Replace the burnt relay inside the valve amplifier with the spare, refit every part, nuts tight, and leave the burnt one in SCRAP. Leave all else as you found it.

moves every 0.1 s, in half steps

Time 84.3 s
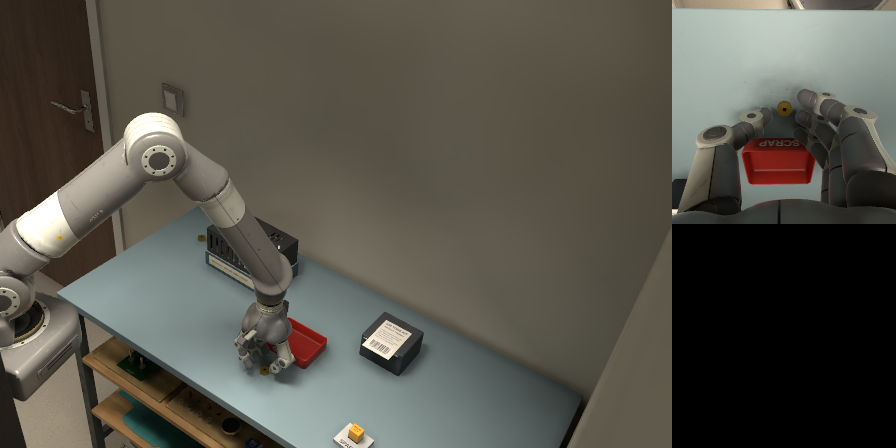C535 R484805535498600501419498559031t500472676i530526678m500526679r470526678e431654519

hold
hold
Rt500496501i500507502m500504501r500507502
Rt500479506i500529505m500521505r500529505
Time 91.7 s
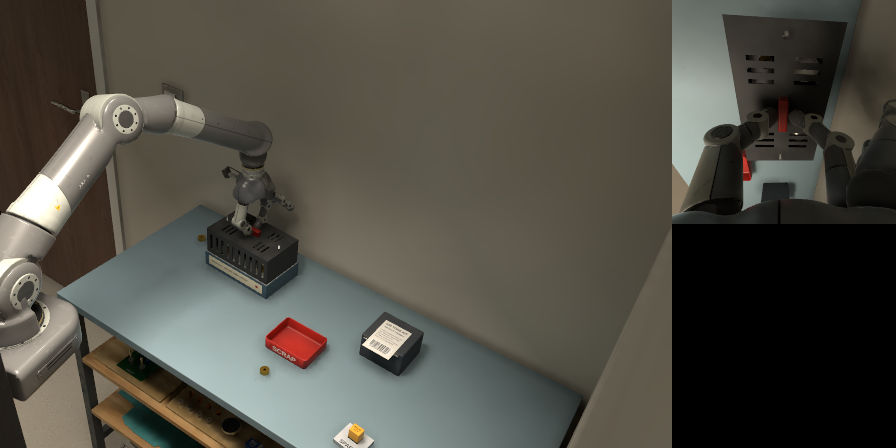C535 R466776632502600503559497581012t500480676i530625657m500516678r470625657e397668568

Rt500500499m500495500
Rt500502499m500499499
Rt500510496i500497503m500486494r500497503
Rt500519492i500493506m500475487r500493506
Rt500524489i500493506m500467482r500493506
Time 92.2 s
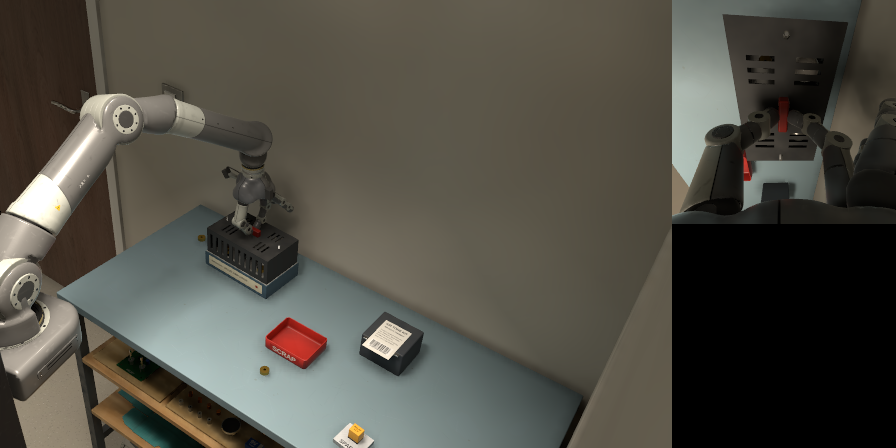C535 R466776632502600503559497581008t500483675i530620661m500514677r470620661e397668568

Ri500492506r500492506
R500492500i500492506r500492506
R500482500i500492506r500492506
R500466500i500492505m500467482r500492505
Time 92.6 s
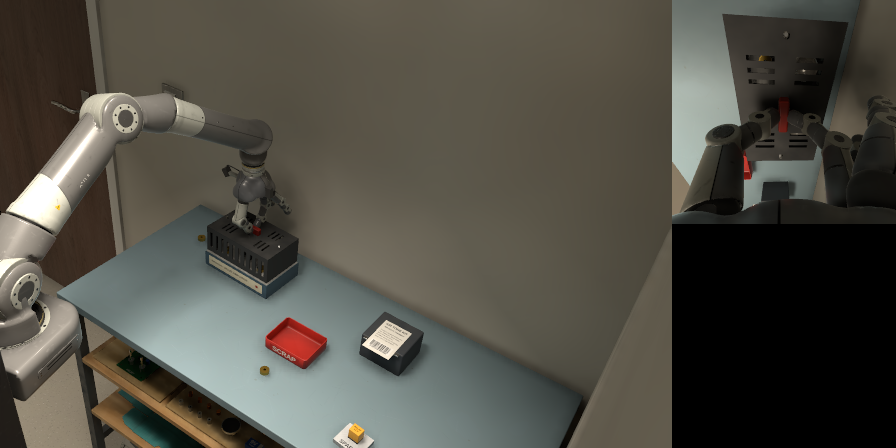C535 R466774632502600503559497581007t500483675i530611668m500514677r470611668e397668568

R500452500i500492505r500492505
R500432500i500492505r500492505
R500404500i500492505r500492505
R498392498
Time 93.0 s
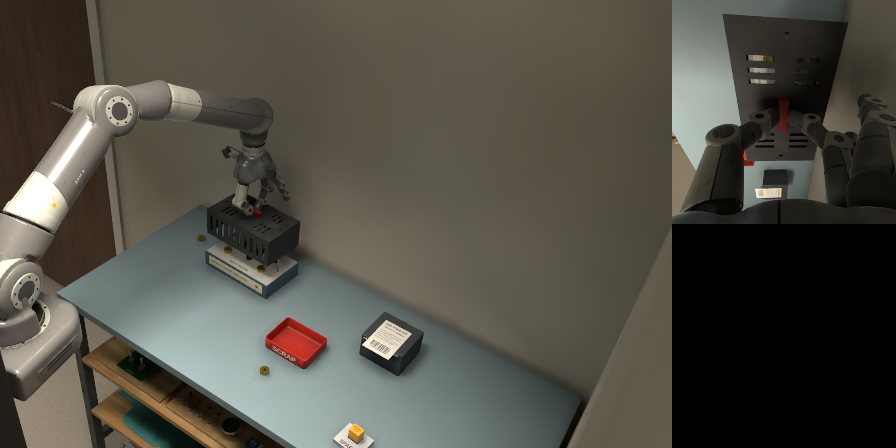C535 R466757632502600503559496581007t500483675i530601674m500514677r470601674e396662565

R498394498500500500500
R492418487e482468484
R476454465
R457494440
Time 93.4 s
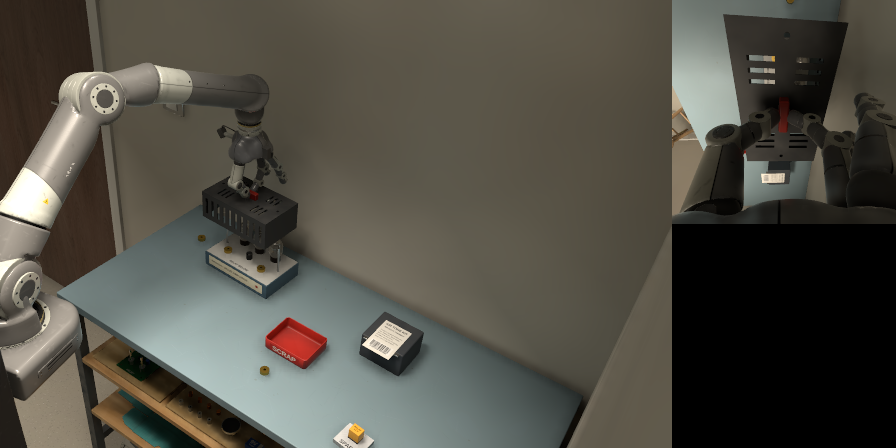C535 R462743627502600503559496581007t500483675i530599675m500514677r470599675e391653560

R446524420
R441546410
R439562409498500502500
R441574414
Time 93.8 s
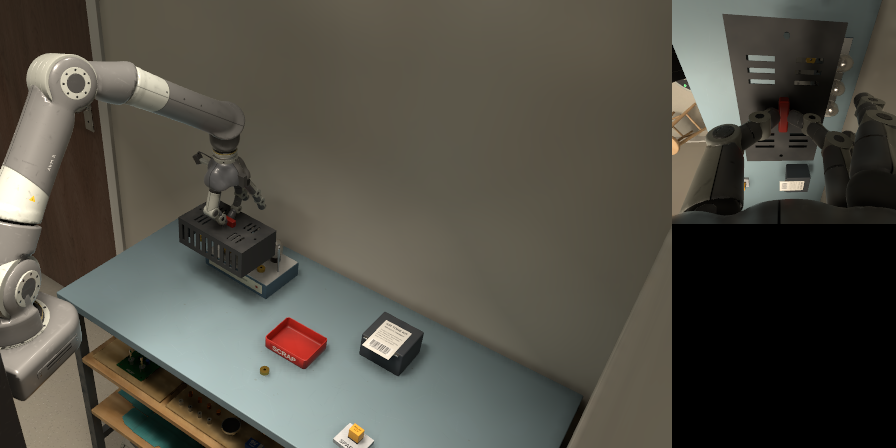C535 R450755607502600503559496581007t500483675i530599675m500514677r470599675e382641550

R444584418
R449592425
R458600438
R468598453498500500500
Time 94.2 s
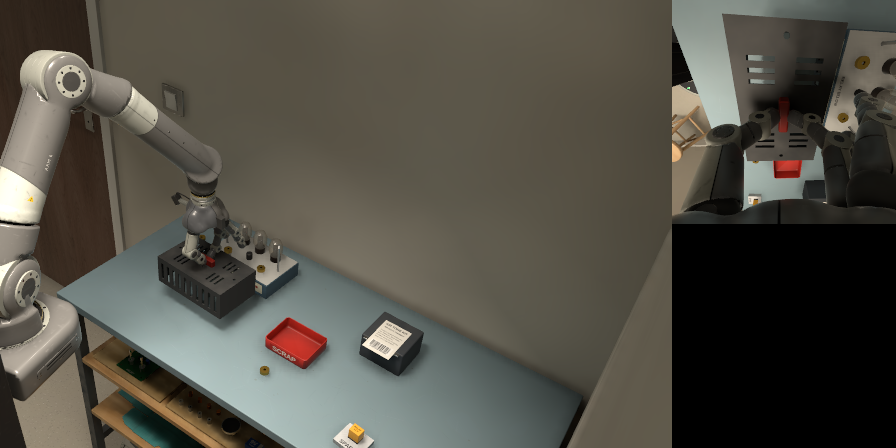C535 R439777592502600503559497581007t500483675i530599675m500514677r470599675e381639547

R484578472
R494554487e510524528
R497534496e507520521
R498518500
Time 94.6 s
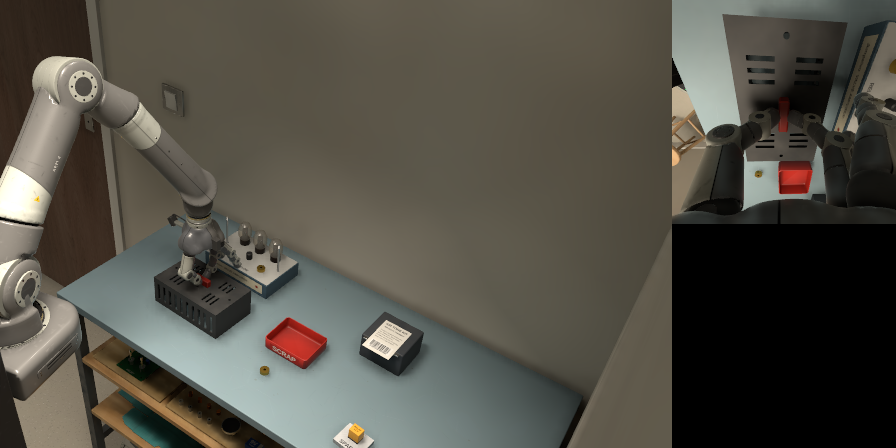C535 R438789590502600502559497581007t500483675i530599675m500514677r470599675e383643553

R500504500
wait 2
R500500500t500514494m500479490
Rt500502499m500496499
Rt500499500m500501500
Rt500498500m500502500
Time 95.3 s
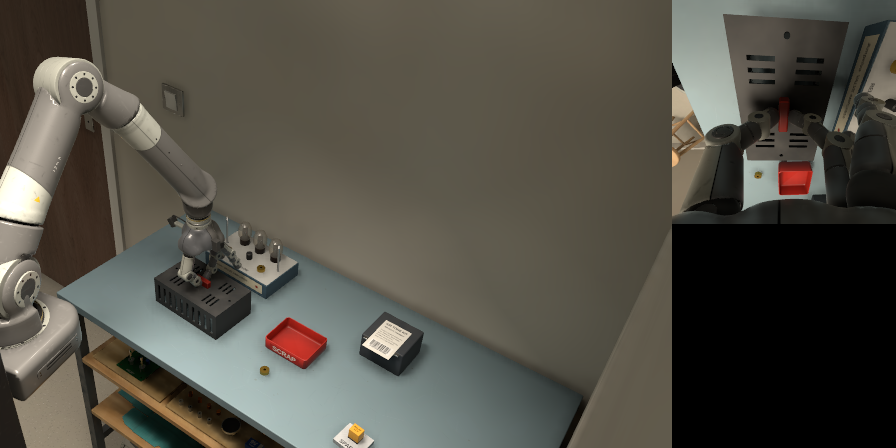C535 R438789590502600502559497581011t500481676i530599675m500516678r470599675e384644553

Rt500497500m500503500
Rt500494500i500505497m500506500r500505497
Rt500485500i500514491m500515500r500514492
Rt500483500i500515491m500518500r500519488
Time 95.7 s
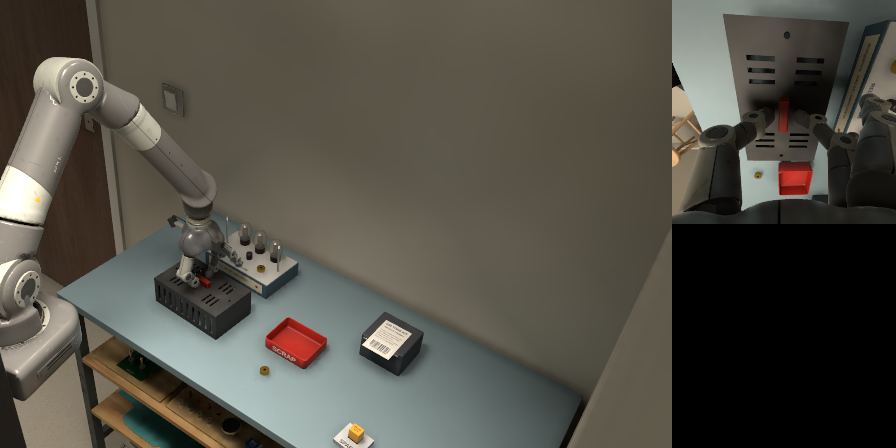C535 R438789590502600502559497581031t500472676i530608670m500526678r470609670e384644553

Ri500515490r500516488
Ri500512490
Rr500509492
Ri500505496r500508493
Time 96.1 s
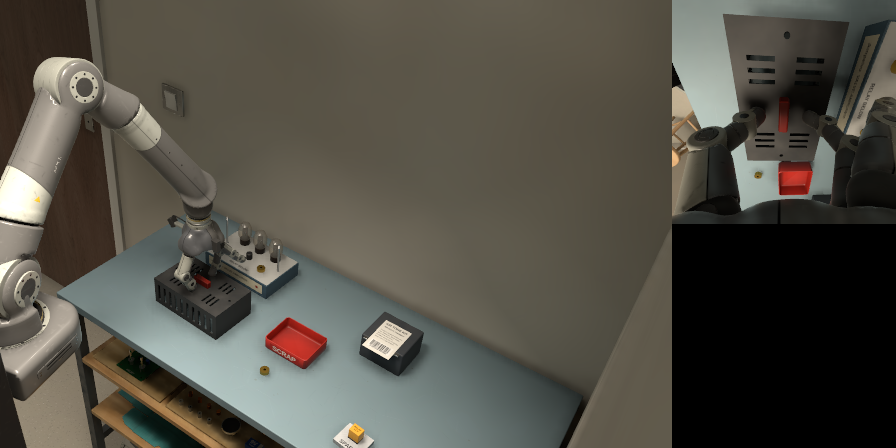C535 R438789590502600502559497581050t500462676i530618663m500536678r470618663e384644553

R500492500
R500472500r500506495
R500446500500502500500i500505496r500503497
R502418502500506502500r500505496
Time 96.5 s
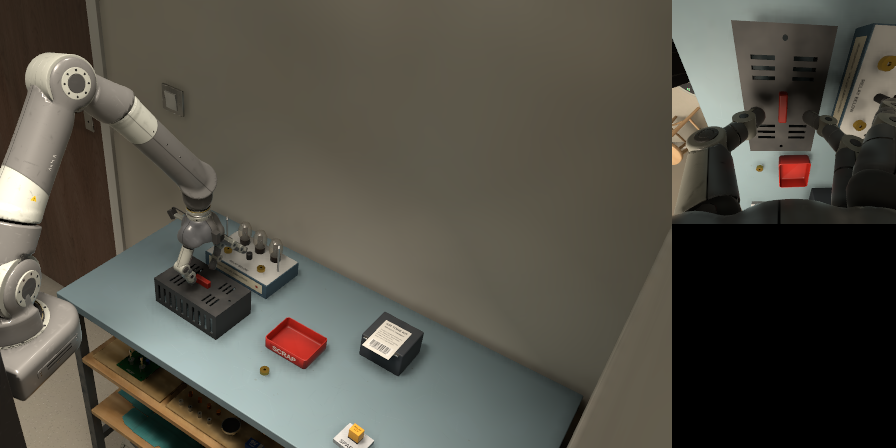C535 R438781590502600502560497580051t500462676i530623659m500536678r470621660e381641550

R509400507501518504500
R526398520503546508500
R540416532504574515500
R549444541504590519500
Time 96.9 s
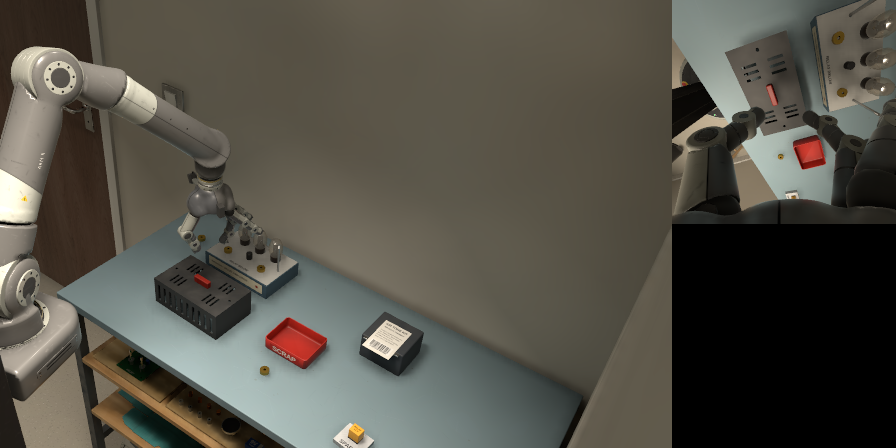C535 R444760595496600506587500549051t500462676i530625657m500536678r470623658e378636544

R553470543501598522500
R555488544501600524500
R555500544499600524500
R553508543497600526500e539566556
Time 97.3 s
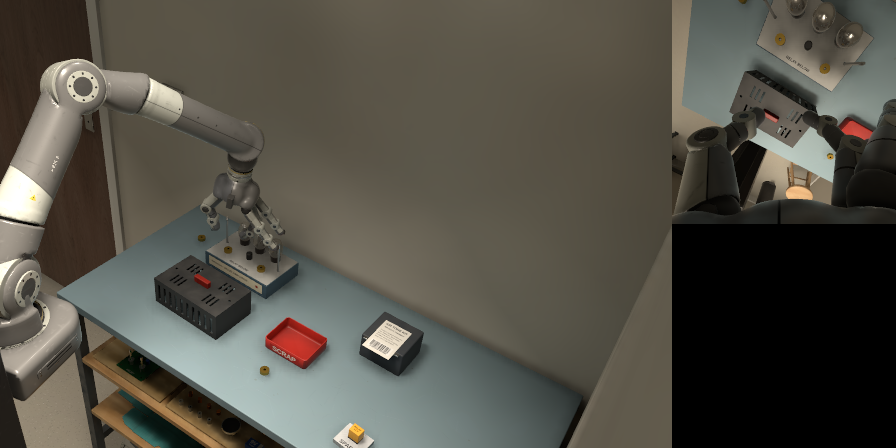C535 R455758605485598512595517475051t500462676i530625657m500536678r470623658e385645554

R553514543494598527500
R553520543492596529500
R553524543488594531500
R553528541486594530500
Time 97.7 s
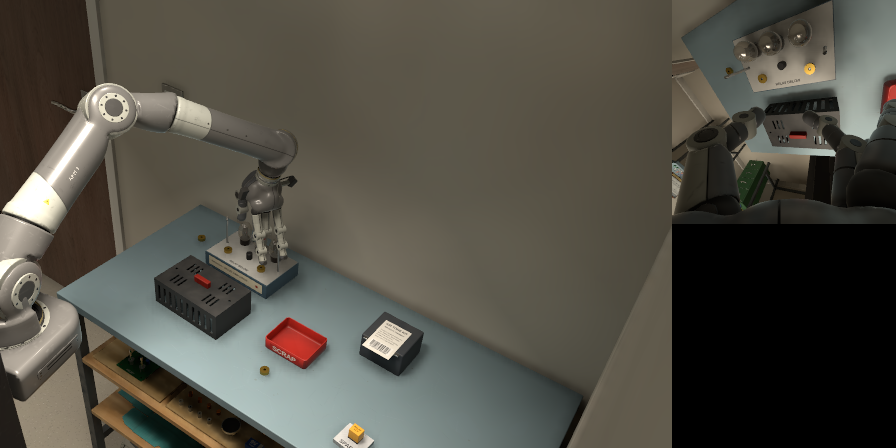C535 R467762614474595518548529417051t500462676i530625657m500536678r470623658e396663565

R551530543484594532500
R551534543481594534500
R551538541481590536500
R549542541479584536500
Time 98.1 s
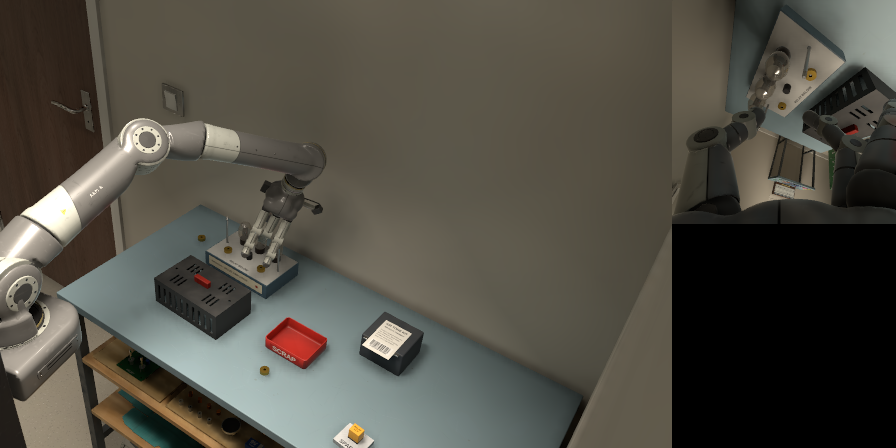C535 R477770624464590524476516404051t500462676i530625657m500536678r470623658e411683568

R544540536482574532500
R533536527487554524500
R520526517492534515500
R509514507497516506500
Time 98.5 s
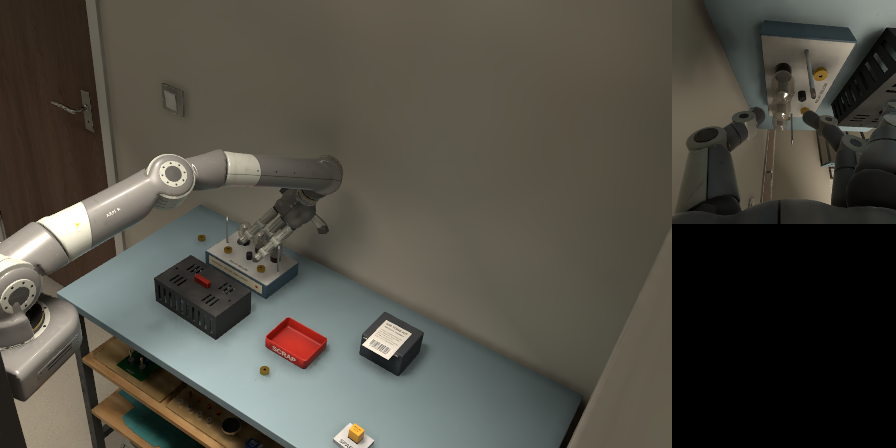C535 R483777629459587528442499419051t500462676i530625657m500536678r470623658e425701564

hold
hold
hold
hold
hold
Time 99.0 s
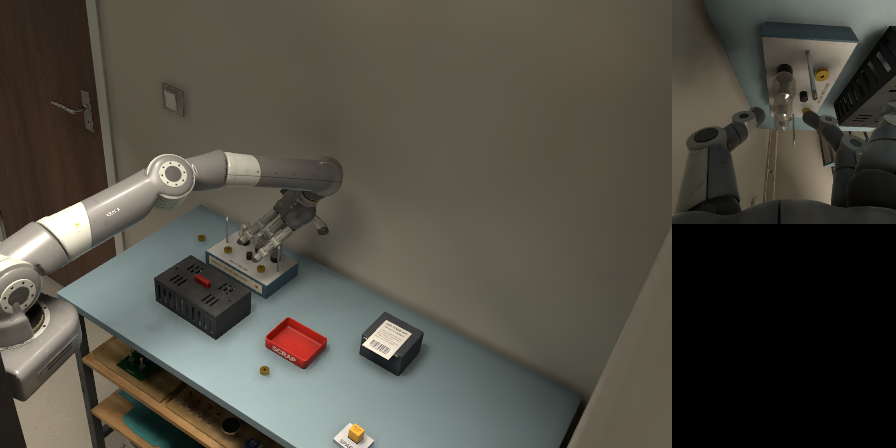C535 R483777629459587529442500419051t500462676i530625657m500536678r470623658e425701564

hold
R502518500
R502538498500502500500
R502552498
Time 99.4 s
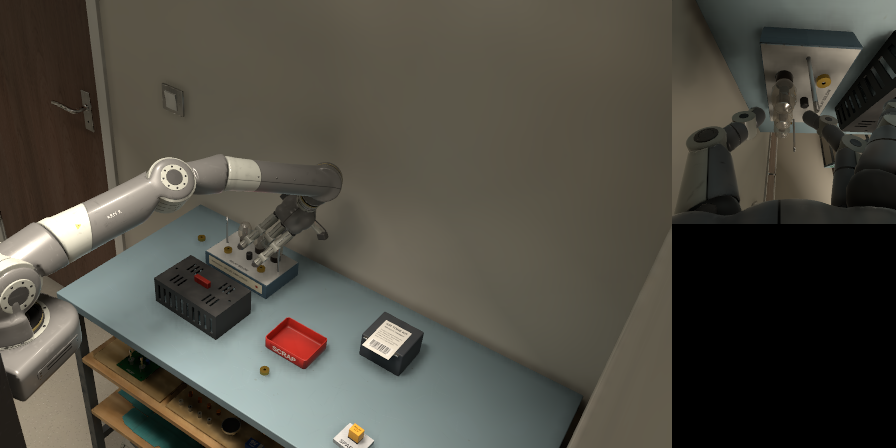C535 R483782629460587529441500419051t500462676i530625657m500536678r470623658e425703564

R500552500
R500542500
R500528500
R500512498
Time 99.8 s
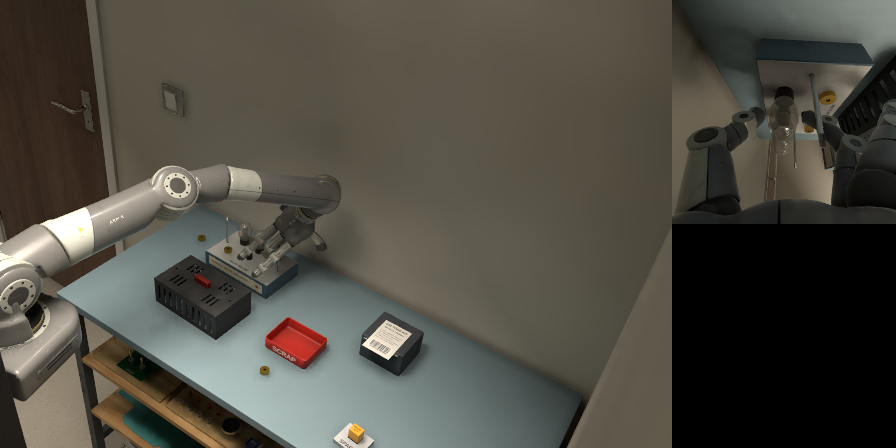C535 R483790629460587529441500419051t500462676i530625657m500536678r470623658e426708564

R500504498
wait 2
Rt500504500m500496500
Rt500512500m500489500
Rm500489500
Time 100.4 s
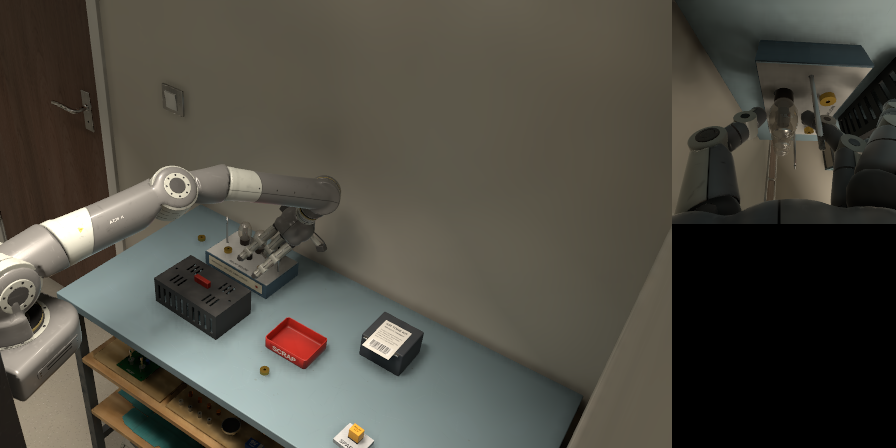C535 R483791629460587529441500419043t500466676i530625657m500532678r470623658e426709564

Rt500501500m500499500r500501499
Rt500504499i500497502m500493498r500499500
Rt500511496i500494505m500482494r500497503
Rt500518493i500493506m500472489r500494505
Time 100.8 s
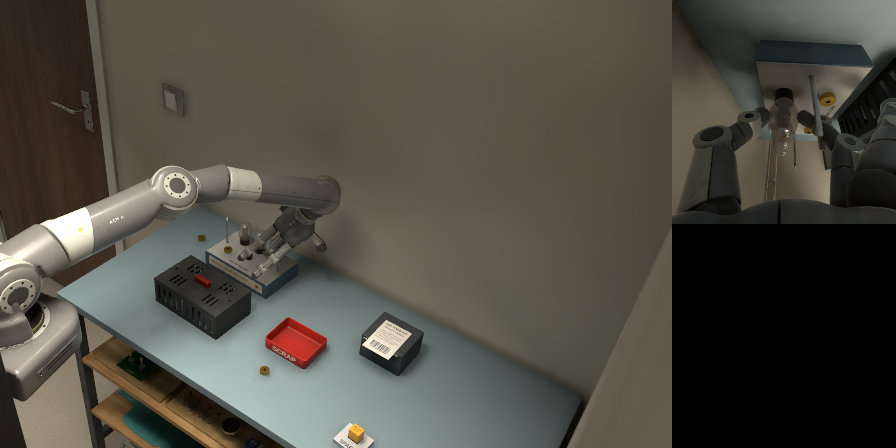C535 R483791629460587529441500419035t500469676i530622659m500528677r470620662e426709564

Ri500492506m500474490r500493505
R500496500t500519494i500492506m500472490r500492506
R500488500i500492506r500492506
R500478500i500492505r500492505
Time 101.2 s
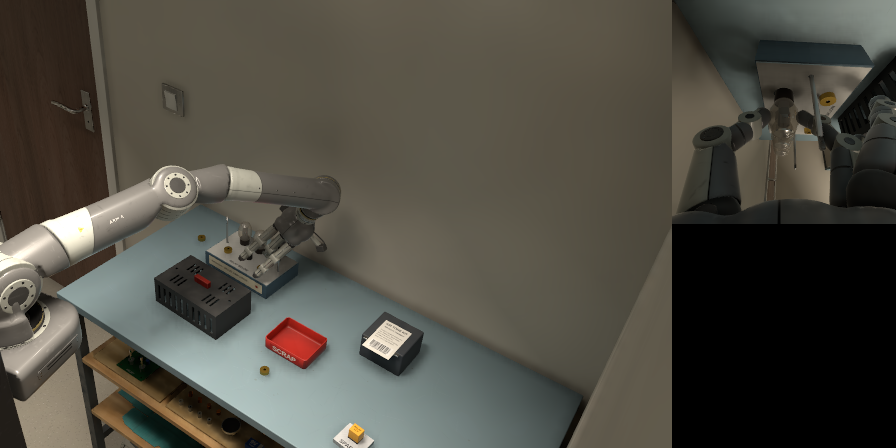C535 R483790629460587529441500419034t500470675i530612667m500527677r470612668e426708564

R500466500i500492505r500495503
R498452500i500492505m500472489
R486432502499496490500i500492505r500496502e458442527
R471418506496494481500i500493504r500495503
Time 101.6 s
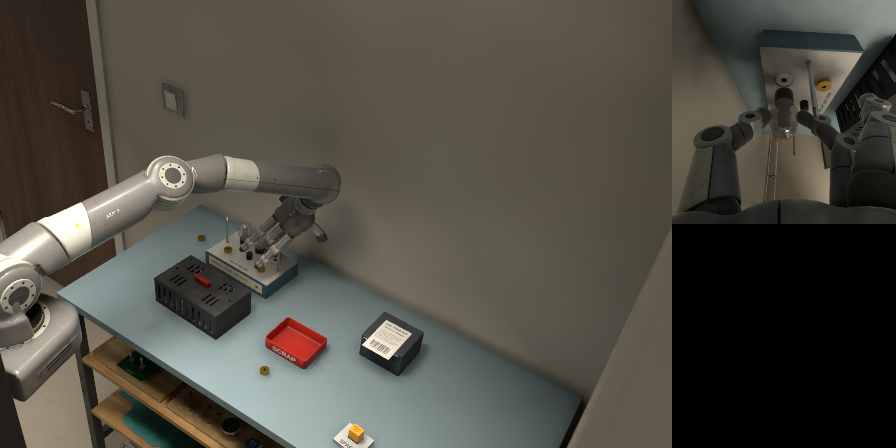C535 R483781629462588529442502419034t500470675i530603673m500527678r470605671e422700566

R450420514494492471500e393394544
R438440512489488462500r500496502e376388534
R432460511485486458500e370396523
R430478513485486458500e366424519
